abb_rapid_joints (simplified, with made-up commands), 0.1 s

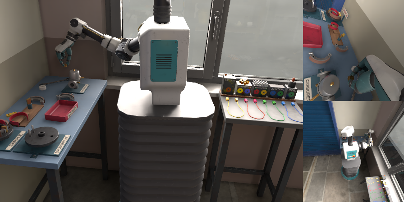R joints 35 49 79 70 -89 -41, 515 -479 152, 0 1 -100, 79 61 0, 2, tips 15 34 124, 16 58 125, 7 45 62, -10 43 56, -22 42 50. Torso joints 358. Base. Camera 52 1002 727, -2 -88 -47, -100 0 4
MoveAbsJ [34.9,48.7,79.2,70.4,-88.7,-41.0], v10, fine, tool0;
g_MoveTo 2.2;
Set_thumb [14.7,34.3,124.3];
Set_index [15.8,57.9,125.4];
Set_middle [6.8,45.1,62.3];
Set_ring [-10.3,42.6,55.7];
Set_little [-22.0,41.9,50.5];
Set_torso [357.9];
Set_base [0.0,0.0,0.0];

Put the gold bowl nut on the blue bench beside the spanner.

MoveAbsJ [42.7,41.6,70.0,57.3,-86.3,-37.8], v600, fine, tool0;
g_MoveTo 0.3;
Set_thumb [16.3,48.0,120.1];
Set_index [18.8,44.6,120.5];
Set_middle [6.7,44.6,62.9];
Set_ring [-10.5,42.9,55.7];
Set_little [-21.6,41.9,50.4];
Set_base [-0.1,0.1,0.0];
